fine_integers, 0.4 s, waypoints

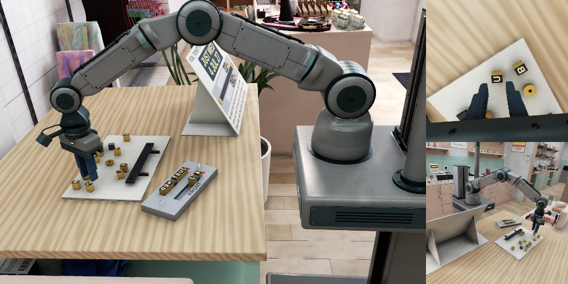R 711 92 58, -1 0 -100, 87 -49 -1, 26. Base. Camera 253 916 629, 13 -86 -49, -99 -11 -6
71107,9224,5840,-27038,-15921,91,2594,0,0,0

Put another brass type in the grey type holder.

71296,9438,3383,-27162,-15799,5,2594,-1,2,-2
